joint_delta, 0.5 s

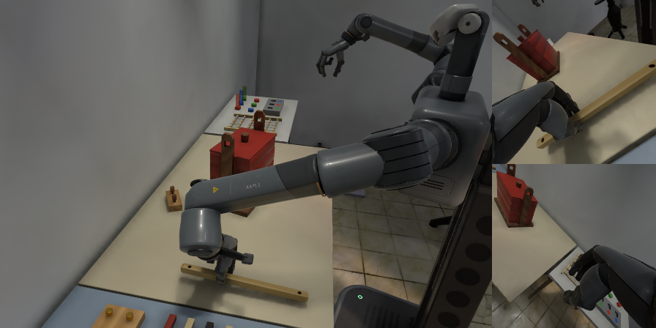R joints 114 119 -93 113 118 -70 -12, 481 -420 305, -1 0 -100, 88 48 -1, 30, tips 16 23 123, 26 70 124, 6 70 124, -13 40 66. L joints 93 105 -120 84 152 -70 -104, 417 530 37, 0 0 -100, -25 97 0, 11, tips 16 -34 124, 25 -61 125, 6 -61 124, -13 -41 57. Torso joints 520. Base. Camera 114 1053 636, 40 -79 -46, -89 -46 4

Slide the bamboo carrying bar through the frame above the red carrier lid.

R500500500500500500500499t500500500i500500500r500501500 L562570576556428483699489t502482494i499510497m500508497r500498499 B500500500
